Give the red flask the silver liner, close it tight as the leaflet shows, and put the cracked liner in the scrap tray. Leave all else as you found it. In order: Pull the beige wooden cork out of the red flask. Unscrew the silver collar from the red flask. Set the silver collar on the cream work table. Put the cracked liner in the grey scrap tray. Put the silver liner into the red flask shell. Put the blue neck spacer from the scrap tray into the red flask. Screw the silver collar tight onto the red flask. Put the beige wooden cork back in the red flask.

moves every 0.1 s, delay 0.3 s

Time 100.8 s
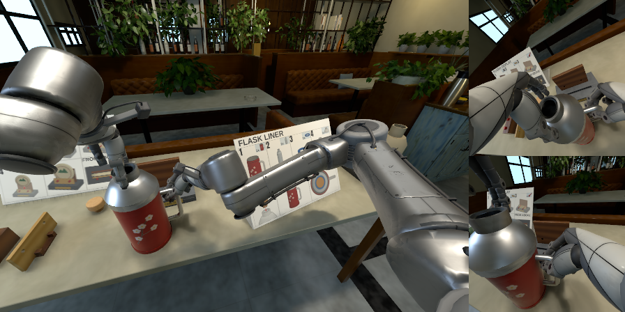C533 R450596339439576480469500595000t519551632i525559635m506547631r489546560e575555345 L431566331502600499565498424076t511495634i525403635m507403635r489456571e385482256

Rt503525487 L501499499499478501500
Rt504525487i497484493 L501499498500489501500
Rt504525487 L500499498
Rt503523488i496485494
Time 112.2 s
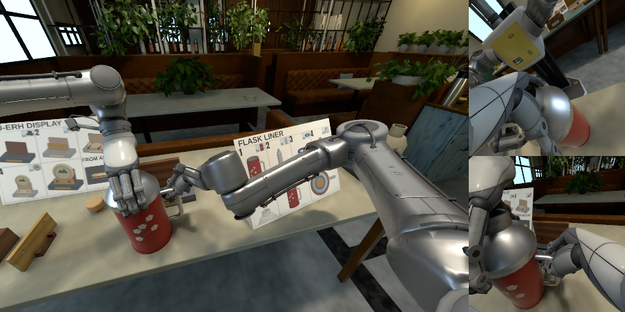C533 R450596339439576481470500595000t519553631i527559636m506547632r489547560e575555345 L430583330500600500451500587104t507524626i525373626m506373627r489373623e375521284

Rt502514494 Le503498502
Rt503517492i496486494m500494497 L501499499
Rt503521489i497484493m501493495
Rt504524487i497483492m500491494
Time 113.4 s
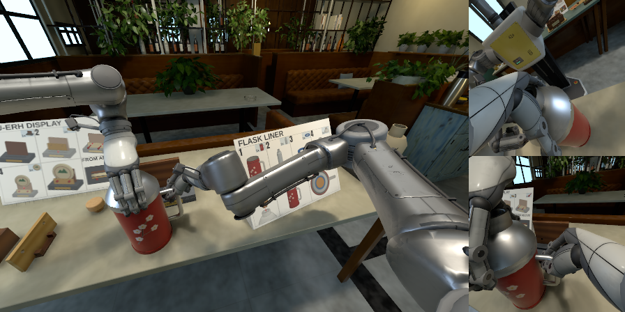C533 R450596339439577481469500595000t519553631i527559636m506546631r489547560e575555345 L431583330500600500451500587104t508519627i525380631m506378630r489379627e375520284

Rt503517492i497485494m499496498 Lt500497501i500504502m500501500r500506502
Rt503520490i496484493m499494496 Lt500483504i500512504m500504500
Rt504523488i495482492m499492495 Lt500470505i499519505m500507500r500504501
Rt503521490i496484493m499494497 Lt500466504i499522505m500510501r500505501
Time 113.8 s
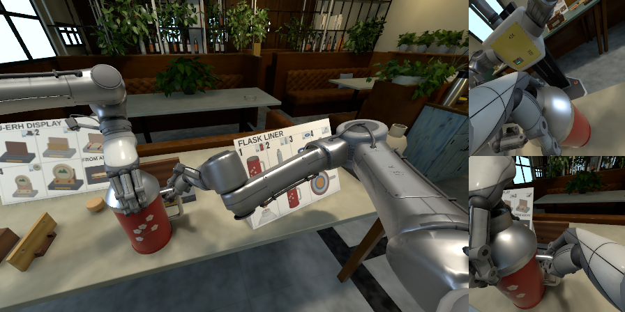C533 R450596339439576480469500595000t519553632i526559636m506545631r489547560e575555345 L431582330500600500451500587104t508518629i525382633m506383634r489385631e375520284

Rt503521489i496483493 Lt500468504i498522505
Rt504523488i496482492m499493496 L501500499500503500500t500469503m500511501r501507502
Rt504523488i496482492m499492495 L501500499500507500500t500469503
Rt504523487m499493495 L501501499500510500500t500469503
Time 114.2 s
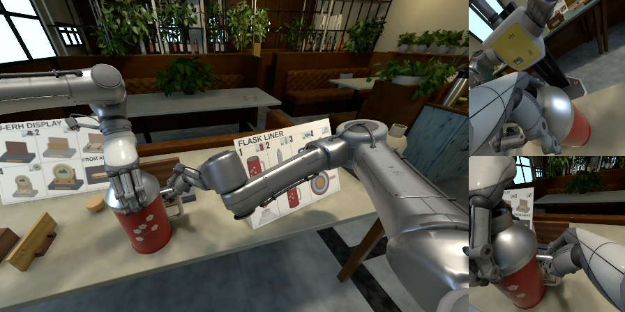C533 R450596339439576480469500595000t519553632i526560636m506545631r489547560e575555345 L431582330500600500451500587104t508514631i525384633m506383633r488385631e375520284

Rt504523488m499494496 L501501499499511500500t499469503r501508502
Rt504523488 L501501498499511500500t499469503i499522505
Rt504523488 L501501498499511500500t499469503
Rt504523488 L501501498499510500500t499469503m501511501
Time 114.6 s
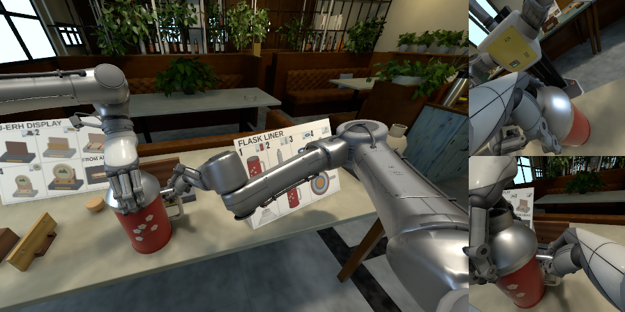C533 R450596339439576480469500595000t519553632i525560636m506544630r489547560e575555345 L430582331500600501459499591104t508514631i524384633m506383633r488385631e376520285

Rt504523488 L502501498499508500500t499469503
Rt504523488 L502501498499507500500t499469503
Rt504523487m499495497 L501501497499506500500t498469503
Rt504523487 L501501497499506500500t498469502
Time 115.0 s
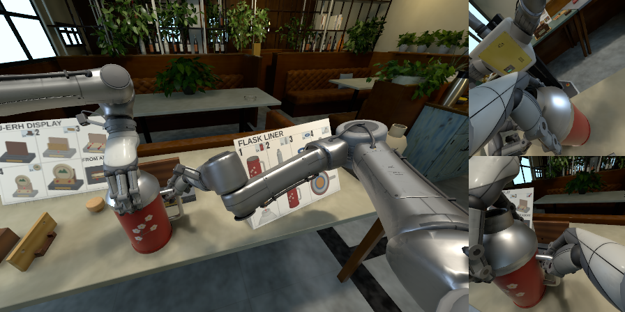C533 R450596339439576481470499595000t519553632i525560636m506544630r489547560e575555345 L430582331500600501469499595104t508514631i524384633m505383633r488386631e377521287

Rt504523487 L502501498498506500500t498469502
Rt504523488 L502501498498506500500t498469502r502507501e507501506
Rt504524488 L502501497499506500500t498470502
Rt504524487 L501501497499506500500t497470502i499523505r502508502
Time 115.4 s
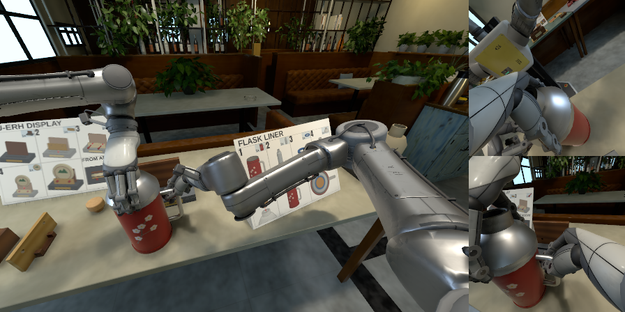C533 R450596338438576481470499595000t519553631i525560636m506544630r489547560e575555345 L430582331500600501473499596104t508514631i524384633m506383633r488386631e378521287

Rt504524487 L501501497498507500500t497470502r502508502
Rt504524487 L502501497498507500500t497470502m502512501
Rt504524487m499496498 L502501497498507500500t497470502
R500499499500500500500t504525487 L500499499500500500500t497470502
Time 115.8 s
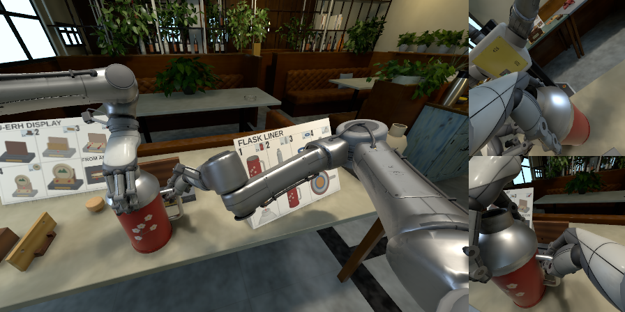C533 R450596338438576481470499595000t519553632i525560636m506544630r489547560e575555345 L430582332500600502477498597104t508514631i524384633m505383633r488385631e379521288

Rt504525487 Lt496470502
R500499499t504524487 Lt496471502r502509502
Rt504524487m499495497 Lt496472502
Rt504524487 Lt496472502
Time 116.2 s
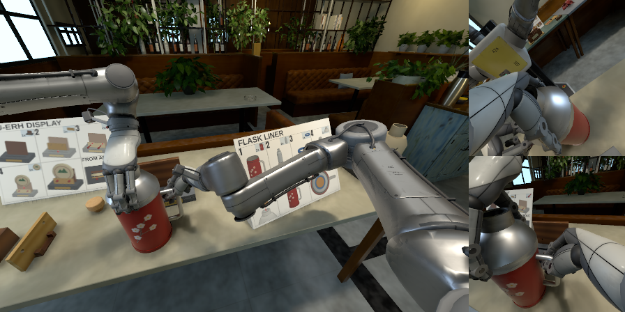C533 R450596338438577482470499596000t519553631i525560636m506544631r489547560e575555345 L430582332500600502476498597104t508513631i525383633m506382633r488385631e379521288

Rt504524487 Lt496476502i498520504m501511501r501508502
Rt504524487 L501499498t498490502i499508503m500504501r501503501
Rt504524487 Lt500501500i500499500m500499500r500499500
Rt504524487 L501498498
Rt504524487 Li500500499m500499499r500499499
Rt503521490i497483493m500497498 L500497499t500499501i500499499m500499499r500499499
Rt504524487i497481492m499495497 Lt500500501i500498498m500497498r500497498
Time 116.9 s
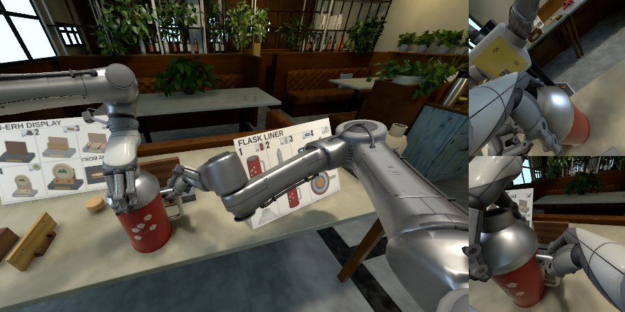C533 R450596338438577482470499595000t519553631i525560636m506544631r489547560e575555345 L430582332500600502477498597104t508516631i525382633m506382633r488384631e379521288

Rt504524487 L501495498t500503498i500495496m500494496r500495497
Rt503522488i496483492m500493495 L501493498t499508494i500493495m500492494r500493495
Rt503521489i494484493m499491494 L500486498t499510494i500490493m500491492r501493495
Rt503521489m498492495 L500480498t499505497i500494495m500493494r500494495
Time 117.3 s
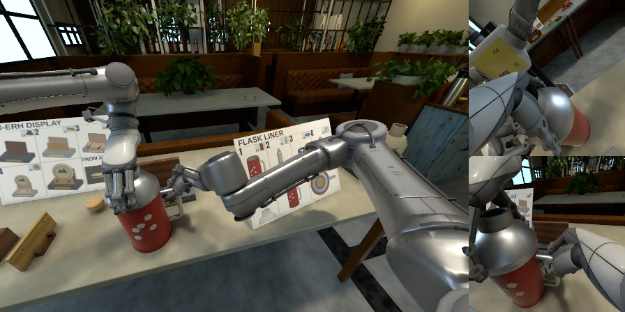C533 R450596338439577482470499595000t519553632i526559636m505546632r489547560e575555345 L430581332500600501478499598104t508517630i525381632m506380632r488382630e379521288

Rt503521489 L501474499i500498499m500497498e506488499
Rt504522488i494483493m499492495 L501471499i500501501m500501501r500499499
Rt504522488 L501469498i500502502m500502502
Rt504522488 L501471498m500503502
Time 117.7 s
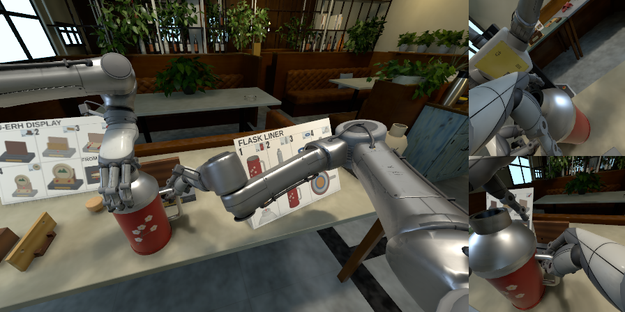C533 R450596338439577481470499595000t519554631i527558636m506546632r489547560e575555345 L430576331500600501478499598104t507523627i525371624m506370623r489374624e379519287

Rt504522488 L500475499m500503502
Rt504522488i496481491 L500480499m500502502
Rt503522488m499492495 L501486499e506493501
Rt504522488 L501491499
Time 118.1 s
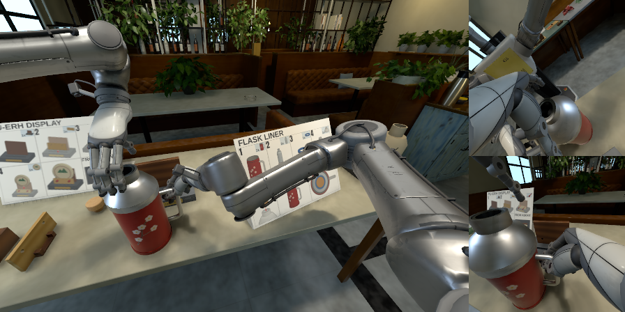C533 R450596338438576481470499595000t519554631i525560637m506546632r489547560e575555345 L430564331500600502478499598104t507524626i525373626m506371625r489373623e381513285

Rt504522488 L501495499
Rt503522488
Rt503522488
Rt503522488
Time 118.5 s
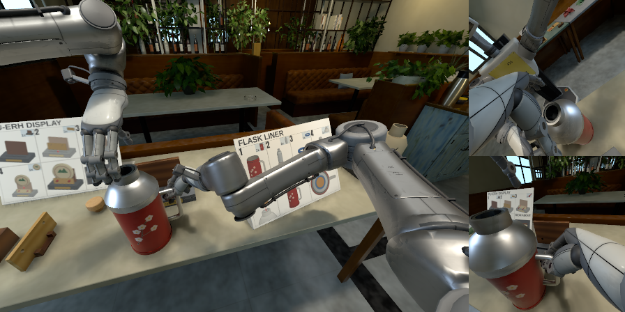C533 R450596338438576481469499595000t519554631i524561636m506546631r489547560e575555345 L430558331500600501478499598104t507524626i525373626m506373627r489373623e383510285

Rt503522488
Rt503522488 Lt500499500i500502501m500501500
Rt503522488 Lt500496503i500506505m500504503r499516504
Rt503522488 Lt501490505i500509506m500508505r498558496
Rt503522489 Lt501488505i500511506m500511507r500575471
Rt503522489 Lt501490504i500510505m500510506r502558447
Rt505521488i498480492 Lr503525457
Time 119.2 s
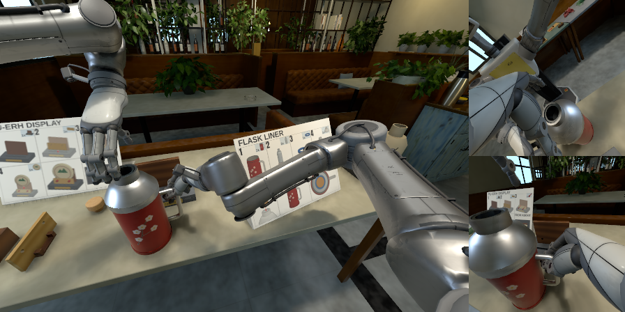C533 R450596338438576481470499595000t519554631i524561636m506546631r489547560e575555345 L430558331500600501478499598104t507523627i525375628m506374627r488377624e383510285

Ri498481492 Li500503501r501505482
Rt504520488i498482492 Lr500501493
Rt504516490i498485494m499493496 Lt501496501m501502500
Rt501505496i500496499m499497499 L500496498500499500500t501493501i501501500m501505500r500500497
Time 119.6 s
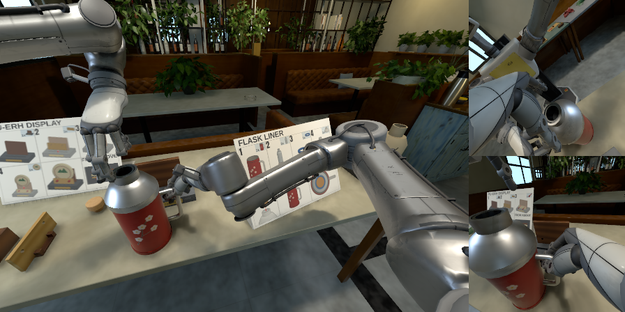C533 R450596338438576481469499595000t519554631i524561636m506546631r489547560e575555345 L430558331500600501478499598104t509511633i525387635m506386635r489456578e383510285

R502499499t500497499i500504502m500501500 L500492498500497500500t501491501i501503499m500508500
Rt499496499i500506502m500501500 L496486500500494500500t502490500i501505499m500510500
R503500499m501501500 L490482504500491500500t502490500i500505499m500510500
Rt499497500i499503500m500502500 L480488509500487500500t500497500i500506499m500505500
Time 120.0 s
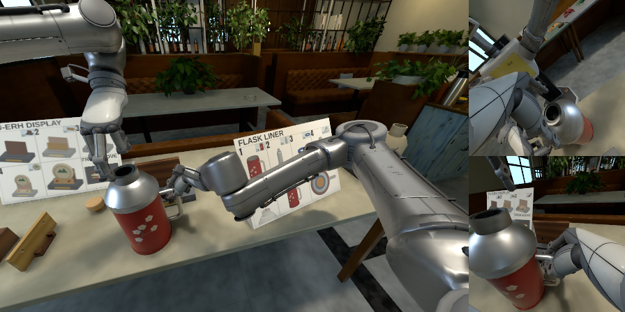C533 R450596338438576481470499595000t519553630i527559636m506546632r489547560e575555345 L430557331500600501478499598099t509506634i525394637m507389635r489457571e383510285

R502501500t499496501i499502500m500503501 L471500512500484500500t500498500i500503500m500505500
Rt498490502i499505500m501511502r500499502 L464512515500482500500t500498500i500503500m500505500e489510496
R502500500t497483503i500505499m501519503r500497506 L462519516501482500500t500499500i500501500m500501500e488512496
R504497500t496479503i500507498m501522503r500497507 L463522516501481501500t500490500i500506500m500504500r500500498e489514498
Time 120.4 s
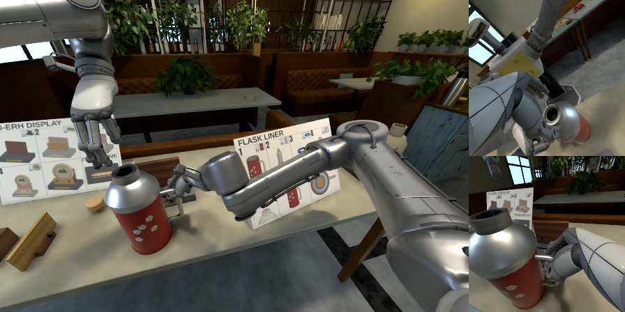C533 R451596338438576481470499595000t519551629i526565638m506547631r489547560e575555345 L426552333500600501466499594078t511495634i526401636m507401635r489457571e381508283

R506493500t497482503i500508499m500517502r500498507 L464524515501481501500t500499500i500500499m500501500r500499500e489516499
R510487501t498486501i500509499m500513501r500499505 L464525515501480500500t500499500i500501500m500502500r500500501e490516500
R515480503t498491501i500507500m500509501 L464525515501480500500t499504500m500499500r500500501
R518474508t499496501i500503500 L464524515500481501500
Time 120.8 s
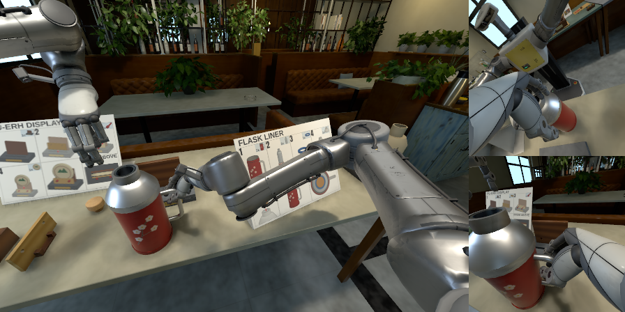C533 R452596339439577481470500595016t516535631i526571637m507565634r489544566e577555344 L410559340500600501442499582072t512492634i526405636m507404635r489457571e376513280

R519470513 L465524514500481501500
R516466523i500499500e520468489 L466527514501481500500
R512462533t500501500e515463488 L468529514501480500500
R507461539r500500501 L471533513501480501500
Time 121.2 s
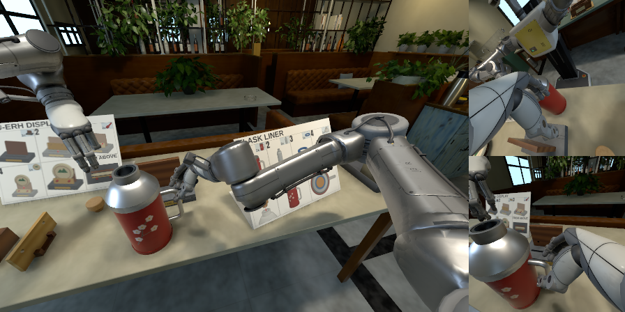C533 R457589341438576481470499595042t514521633i526580636m507578635r489543571e583549342 L395569347500600500422499562071t511492634i526405636m507405635r489456571e372519280

R504462542i500499499 L474537511501481501500e496520503
R502463543 L479539508501481501500e494518501
R501466541 L484540506501481500500e493519499
R501470536 L490538504501483500500e493518496
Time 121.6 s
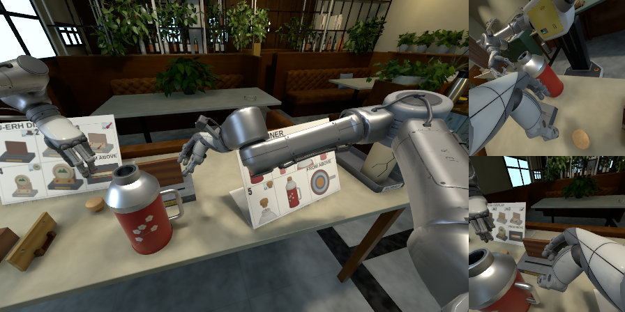C533 R462575353439577481469500595041t514522634i526579636m507579635r489543571e590535338 L381582353499600500407499538072t511493634i526406636m507405635r489456571e369527281

R501474531 L495535502501485500500e493516496
R502478525 L498529501501488501500
R502483519 L500522500501490501500
R502488513 L501514499501493500500
